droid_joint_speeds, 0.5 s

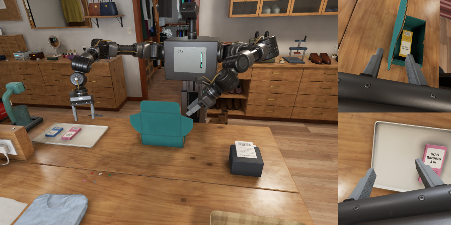R joints 107 49 -121 68 -57 19 -91, 658 -478 112, 31 15 -94, 43 -90 -1, 78. L joints 107 27 -114 74 -33 42 -103, 659 98 217, 5 -71 -71, -99 -10 3, 44. Torso joints 746. Base. Camera 1479 243 638, -85 -25 -46, -27 96 -3

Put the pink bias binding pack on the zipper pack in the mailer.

[-0.15, -0.06, -0.02, -0.55, 0.01, 0.07, 0.17, 0.29, 0.00, 0.00, 0.00, 0.00, 0.00, 0.00, 0.00, 0.60, 0.000, 0.000, 0.000, 0.000]
